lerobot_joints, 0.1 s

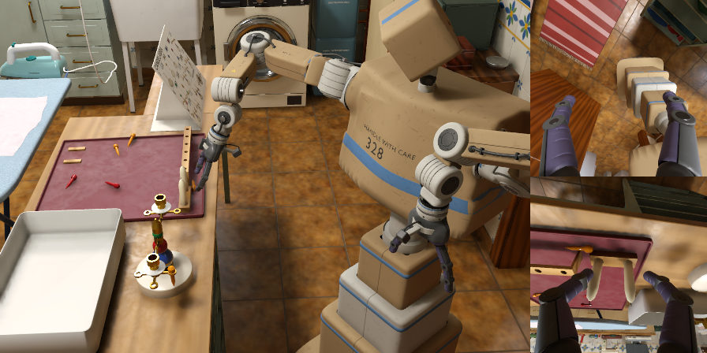R joints 113 83 -123 119 -67 -27 63, 361 -516 900, 38 -22 -90, 51 86 1, 74, tips 0 -46 146, 0 45 146. L joints 139 36 -112 140 -65 30 -76, 260 227 1041, 0 0 -100, 0 -100 0, 126, tips 0 75 146, 0 -74 147. Torso joints 502. Base. Camera 1038 712 1894, -49 -65 -58, -79 61 -1
{"right_j1.pos": 112.9, "right_j2.pos": 82.6, "right_j3.pos": -123.2, "right_j4.pos": 119.1, "right_j5.pos": -66.7, "right_j6.pos": -26.6, "right_j7.pos": 62.7, "right_grip.pos": 59, "right_thumb_x.pos": 0.0, "right_thumb_y.pos": -45.7, "right_thumb_z.pos": 146.1, "right_index_x.pos": 0.0, "right_index_y.pos": 45.2, "right_index_z.pos": 146.5, "left_j1.pos": 139.2, "left_j2.pos": 35.6, "left_j3.pos": -111.6, "left_j4.pos": 140.1, "left_j5.pos": -64.8, "left_j6.pos": 30.3, "left_j7.pos": -76.0, "left_grip.pos": 100, "left_thumb_x.pos": 0.0, "left_thumb_y.pos": 74.6, "left_thumb_z.pos": 146.0, "left_index_x.pos": 0.0, "left_index_y.pos": -74.1, "left_index_z.pos": 146.5, "t1.pos": 501.7, "forward.pos": 0.0, "left.pos": 0.0, "turn_left.pos": 0.0}

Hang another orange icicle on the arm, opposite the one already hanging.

{"right_j1.pos": 111.5, "right_j2.pos": 90.4, "right_j3.pos": -122.7, "right_j4.pos": 111.6, "right_j5.pos": -64.2, "right_j6.pos": -22.1, "right_j7.pos": 49.8, "right_grip.pos": 59, "right_thumb_x.pos": 0.0, "right_thumb_y.pos": -45.9, "right_thumb_z.pos": 146.1, "right_index_x.pos": 0.0, "right_index_y.pos": 45.6, "right_index_z.pos": 146.5, "left_j1.pos": 139.1, "left_j2.pos": 35.6, "left_j3.pos": -111.7, "left_j4.pos": 140.0, "left_j5.pos": -64.9, "left_j6.pos": 30.3, "left_j7.pos": -76.1, "left_grip.pos": 100, "left_thumb_x.pos": 0.0, "left_thumb_y.pos": 74.6, "left_thumb_z.pos": 146.0, "left_index_x.pos": 0.0, "left_index_y.pos": -74.1, "left_index_z.pos": 146.5, "t1.pos": 501.7, "forward.pos": 0.0, "left.pos": 0.0, "turn_left.pos": 0.0}
